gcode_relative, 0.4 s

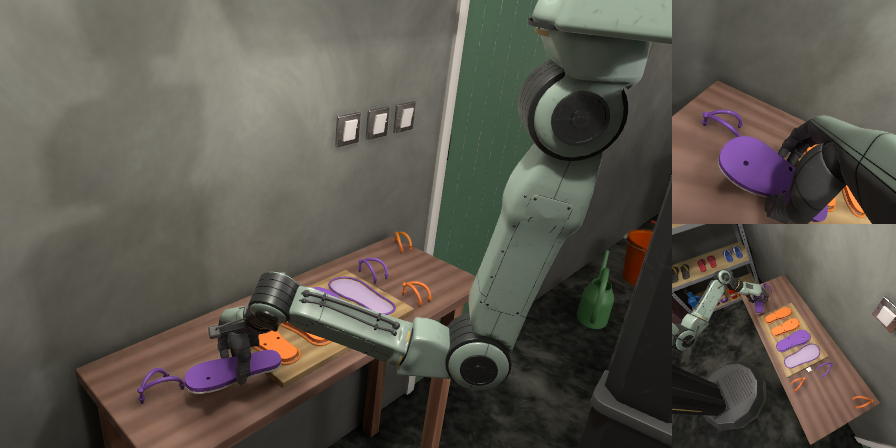R 554 165 875, 5 4 -100, 90 -44 3, 58, tips 20 18 148, 31 96 150, 8 93 149, -13 49 71. Camera -122 769 1616, 54 -73 -43, -79 -62 5

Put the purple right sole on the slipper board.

G91 G1 X0.8 Y-87.7 Z1.6 A-0.3 B0.1 C-15.7 S42.6
M100 (ring) 0.0 0.8 -1.6
